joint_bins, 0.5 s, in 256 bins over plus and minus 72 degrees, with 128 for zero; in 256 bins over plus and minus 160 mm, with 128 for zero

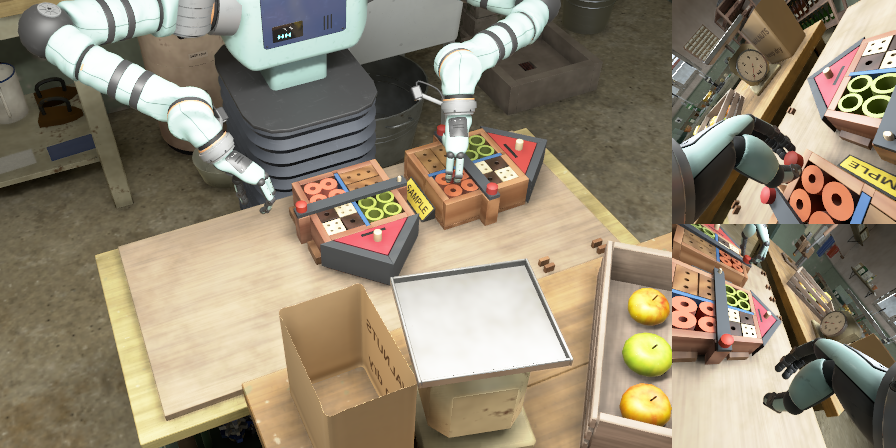R joints 98 90 -102 123 94 -37 27, 456 -240 179, 0 0 -100, 77 64 0, 30, tips 13 18 105, 20 61 106, 5 60 105. L joints 66 62 -61 119 72 -77 76, 497 143 143, 1 0 -100, -93 36 -1, 15, tips 13 -24 104, 20 -52 106, 5 -52 105. Torso joints 248. Base. Camera 1480 -458 1107, -68 25 -69, 38 93 -4

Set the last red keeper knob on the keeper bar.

128 128 128 128 128 128 128 95 128 128 128 128 128 128 128 128 128 133 110 118 145 123 100 167 1 128 128 128 128 128 128 128 128 128 128 128 128 128
